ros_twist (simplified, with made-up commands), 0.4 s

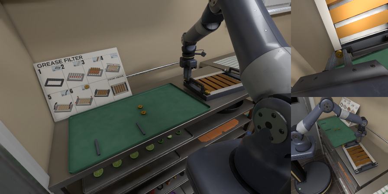R 643 -49 53, 0 0 -100, -99 -13 0, 24. Base. Camera -83 298 417, 85 -9 -52, -17 -98 -10

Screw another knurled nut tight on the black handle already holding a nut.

twist: {linear: {x: 0.001, y: 0.000, z: 0.000}, angular: {x: 0.03, y: 0.00, z: -1.93}}
gripper: {position: 0.012}
cmd_vel: {linear: {x: 0.000, y: 0.000}, angular: {z: 0.000}}
